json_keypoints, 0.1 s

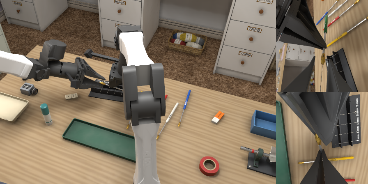R 434 -82 930, 10 15 -98, 99 9 11, 3. L 436 -44 931, 42 -81 -41, -41 24 -88, 26. Camera -261 -332 1642, 68 15 -71, 23 -97 2
{"right": {"points": [421.6, -100.3, 1047.7, 422.3, -82.8, 928.4, 444.9, -80.8, 931.1]}, "left": {"points": [385.1, 52.5, 981.0, 426.2, -38.8, 911.0, 444.9, -49.9, 951.6]}}

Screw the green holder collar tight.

{"right": {"points": [421.7, -100.4, 1047.7, 423.8, -82.9, 928.6, 443.6, -81.1, 930.9]}, "left": {"points": [393.3, 55.5, 978.7, 423.5, -41.1, 910.2, 444.0, -51.9, 950.0]}}
